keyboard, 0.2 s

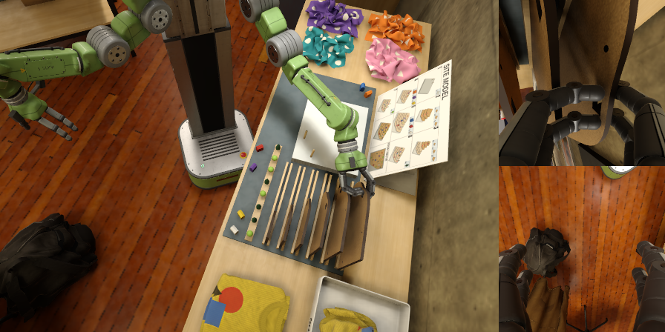R -626 807 516, 0 100 0, 96 0 -27, 126, tips 18 -74 147, 18 74 147, -18 74 147, -18 -74 147. L 351 876 309, 23 51 -83, 95 -29 8, 0, tips 18 26 148, 18 14 123, -18 14 123, -18 27 147. Base. Camera 1028, 1 90 43, 100 -1 0

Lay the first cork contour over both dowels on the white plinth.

L> d1 r3
